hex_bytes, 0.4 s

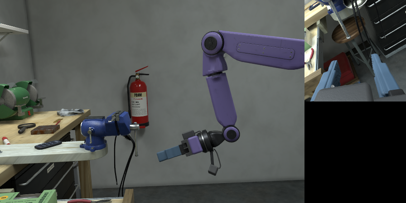R 22 291 811, -93 33 14, 24 28 93, 54. Camera 1135, -1 14 99, 100 5 0

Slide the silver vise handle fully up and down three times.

7CD8778B48E2ADC62C6CF
